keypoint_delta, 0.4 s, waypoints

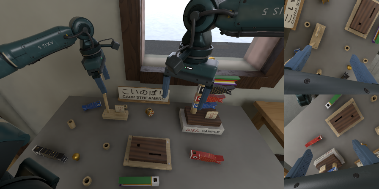R 114 249 286, -2 100 -4, -87 0 49, 90. L -149 304 448, 18 98 2, 9 0 -100, 88. Base. Camera 592, 0 63 78, 100 0 0

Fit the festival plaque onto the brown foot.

R582589507399490468506490467 L532586499472502556490502441 B500500500
